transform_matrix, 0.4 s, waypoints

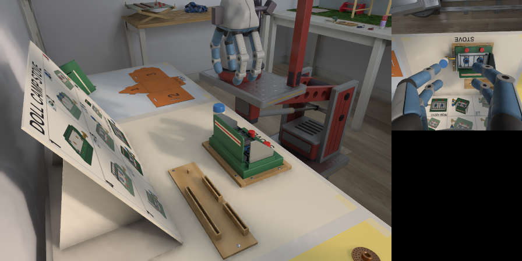R 592 302 185, -1 -1 -100, 13 99 -1, 59, tips 18 -38 146, 18 37 146, -18 38 146, -18 -38 146. Base. Camera 985 760 393, -46 -73 -51, -84 55 -4
matrix: -0.991 0.133 -0.007 0.592 0.133 0.991 -0.008 0.302 0.005 -0.009 -1.000 0.185; gripper: 0.059; thumb: 0.018 -0.038 0.146; index: 0.018 0.037 0.146; middle: -0.018 0.038 0.146; ring: -0.018 -0.038 0.146
base: 0.000 0.000 0.000

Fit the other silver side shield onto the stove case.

done
